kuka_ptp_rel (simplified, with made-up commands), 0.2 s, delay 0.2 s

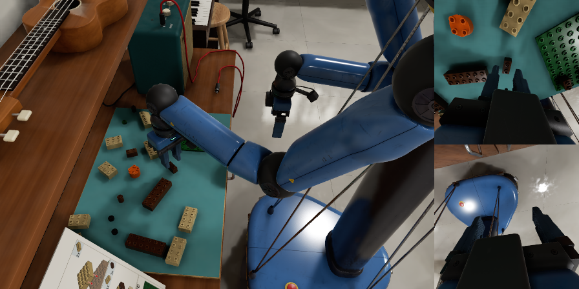R joints 0 -41 138 0 -97 0, 191 -216 741, 0 0 -100, 0 -100 0, 94. L joints -30 21 85 0 -105 -13, 499 -22 760, 0 0 -100, -67 -74 0, 29. Torso joints 594. Base. Camera 331 558 1510, 4 -65 -76, -100 -8 1

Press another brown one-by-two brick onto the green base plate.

L: PTP_REL {A1 0.05, A2 -0.15, A3 -2.53, A4 0.00, A5 2.68, A6 -0.06}
